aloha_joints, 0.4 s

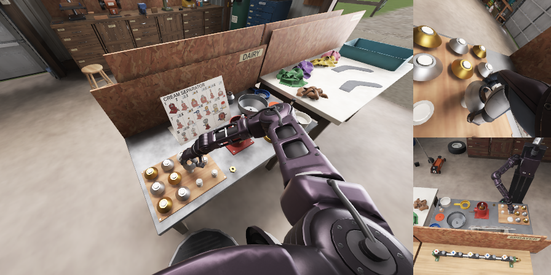R joints 79 33 -120 93 64 -24 18, 473 -53 61, -4 -8 -100, 52 85 -9, 57, tips 12 4 105, 20 77 105, 5 71 105, -8 34 48, -18 34 43. Torso joints 690. Base. Head -18 50. Camera 125 -25 677, 61 -20 -77, -31 -95 0
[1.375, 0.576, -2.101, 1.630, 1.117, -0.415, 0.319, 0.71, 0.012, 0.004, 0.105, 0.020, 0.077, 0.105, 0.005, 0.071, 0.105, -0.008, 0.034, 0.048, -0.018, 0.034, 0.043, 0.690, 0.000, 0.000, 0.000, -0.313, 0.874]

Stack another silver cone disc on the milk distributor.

[1.561, 0.740, -2.116, 1.755, 1.281, -0.482, 0.267, 0.53, 0.014, 0.016, 0.105, 0.020, 0.070, 0.106, 0.005, 0.071, 0.105, -0.009, 0.036, 0.047, -0.018, 0.035, 0.042, 0.693, 0.000, 0.000, 0.000, -0.313, 0.873]
